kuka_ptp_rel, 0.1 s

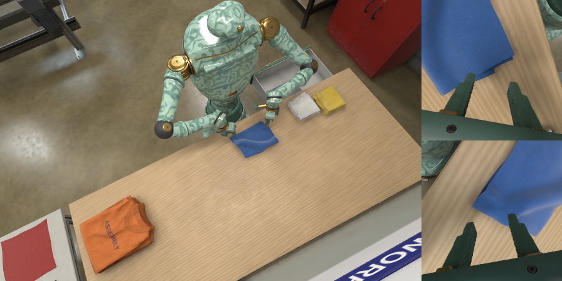R joints 94 41 -124 130 67 -61 -23, 347 -118 890, 18 25 -95, 58 75 30, 45. L joints 54 36 -71 121 94 -115 -12, 366 115 903, 7 -8 -99, -80 59 -10, 46. Torso joints 368. Base. Camera 828 -343 2189, -36 8 -93, 43 90 -9

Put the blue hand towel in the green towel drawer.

R: PTP_REL {A1 0.86, A2 -2.97, A3 0.17, A4 -1.10, A5 4.02, A6 -2.48, A7 3.55}
L: PTP_REL {A1 -1.20, A2 0.00, A3 -0.55, A4 1.52, A5 -2.25, A6 0.50, A7 -1.73}
